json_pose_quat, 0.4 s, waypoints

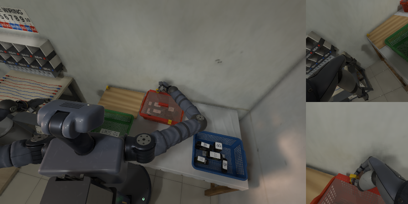R 652 -323 877, 20 54 -82, 96 -26 7, 2, tips 18 34 124, 16 56 125, 6 45 62, -10 43 56, -22 42 50. L 360 412 992, 0 0 -100, -98 20 0, 96, tips 15 12 123, 21 -106 124, 4 -106 125, -13 -107 122, -28 -104 102. Base. Camera -150 -250 1780, 60 -2 -80, -1 -100 2
{"right": {"position": [0.652, -0.323, 0.877], "rotation": [0.156, -0.749, -0.590, -0.258], "gripper": 0.002, "thumb": [0.018, 0.034, 0.124], "index": [0.016, 0.056, 0.125], "middle": [0.006, 0.045, 0.062], "ring": [-0.010, 0.043, 0.056], "little": [-0.022, 0.042, 0.050]}, "left": {"position": [0.360, 0.412, 0.992], "rotation": [0.001, 0.631, -0.775, 0.002], "gripper": 0.096, "thumb": [0.015, 0.012, 0.123], "index": [0.021, -0.106, 0.124], "middle": [0.004, -0.106, 0.125], "ring": [-0.013, -0.107, 0.122], "little": [-0.028, -0.104, 0.102]}, "base": [0.000, 0.000, 0.000]}

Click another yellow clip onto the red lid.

{"right": {"position": [0.651, -0.326, 0.871], "rotation": [0.156, -0.750, -0.589, -0.258], "gripper": 0.000, "thumb": [0.017, 0.049, 0.119], "index": [0.019, 0.040, 0.118], "ring": [-0.011, 0.042, 0.056]}, "left": {"position": [0.360, 0.411, 0.992]}}
